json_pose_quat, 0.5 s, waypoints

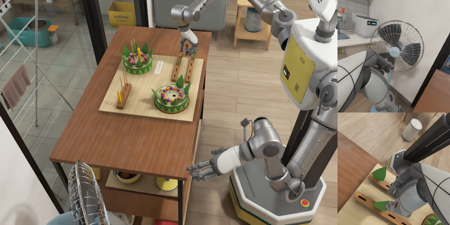R 511 -443 119, 37 -13 -92, -87 31 -39, 15, tips 16 35 135, 26 66 136, 7 66 135, -10 43 71. L 600 340 229, 50 -53 -68, -78 -62 -9, 104, tips 9 10 133, 25 -112 135, 7 -113 135, -11 -113 131. Camera 793 961 1155, -9 -68 -73, -99 16 -3
{"right": {"position": [0.511, -0.443, 0.119], "rotation": [0.116, -0.564, 0.801, -0.163], "gripper": 0.015, "thumb": [0.016, 0.035, 0.135], "index": [0.026, 0.066, 0.136], "middle": [0.007, 0.066, 0.135], "ring": [-0.010, 0.043, 0.071]}, "left": {"position": [0.600, 0.340, 0.229], "rotation": [0.136, 0.817, -0.415, 0.376], "gripper": 0.104, "thumb": [0.009, 0.010, 0.133], "index": [0.025, -0.112, 0.135], "middle": [0.007, -0.113, 0.135], "ring": [-0.011, -0.113, 0.131]}}

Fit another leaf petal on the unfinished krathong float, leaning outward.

{"right": {"position": [0.531, -0.450, 0.071], "rotation": [0.119, -0.563, 0.801, -0.164], "thumb": [0.016, 0.035, 0.134], "index": [0.026, 0.065, 0.136], "ring": [-0.010, 0.043, 0.070]}, "left": {"position": [0.600, 0.341, 0.229]}}
